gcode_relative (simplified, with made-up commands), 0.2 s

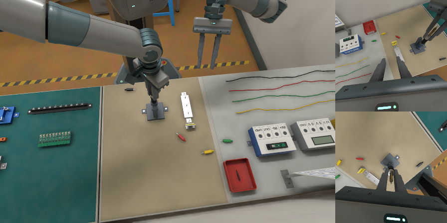R 508 -176 147, 0 0 -100, -97 -22 0, 20. L 524 53 208, 48 -32 -82, -56 -83 0, 40. Base. Camera 856 -319 777, -36 22 -90, 50 87 1

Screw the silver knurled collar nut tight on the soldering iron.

T1 G91 G1 X0.0 Y0.0 Z0.0 A0.0 B0.0 C0.0 S0.0
